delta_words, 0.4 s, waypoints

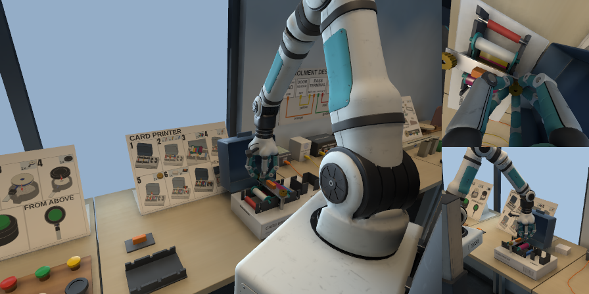R 149 427 794, 0 100 0, 0 0 100, 25, tips 0 -20 146, 20 -5 147, 11 17 147, -11 17 147, -19 -6 146. Base. Camera 567, 0 37 93, 100 -1 0

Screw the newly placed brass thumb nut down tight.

R right 1 ccw 49 open 6t500497500i503498499m503502499r497503500l496499500 B500500500
